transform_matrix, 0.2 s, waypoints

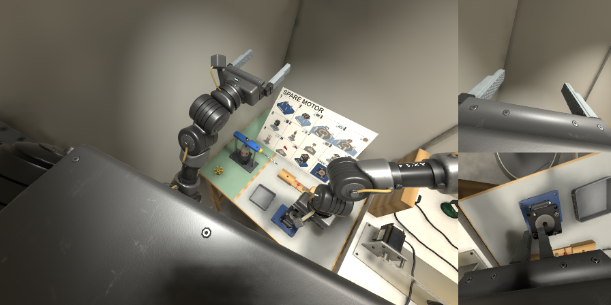R 352 -152 117, 0 1 -100, 32 95 1, 15. L 544 138 522, 93 -30 20, -32 -95 7, 110. Base. Camera 112 31 770, 48 24 -85, 44 -90 0
right matrix: -0.946 0.325 0.000 0.352 0.325 0.946 0.005 -0.152 0.001 0.005 -1.000 0.117; gripper: 0.015
left matrix: -0.171 -0.316 0.933 0.544 0.133 -0.946 -0.296 0.138 0.976 0.073 0.204 0.522; gripper: 0.110
base: 0.000 0.000 0.000

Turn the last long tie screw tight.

right matrix: -0.997 0.082 -0.001 0.352 0.082 0.997 0.005 -0.152 0.002 0.005 -1.000 0.117
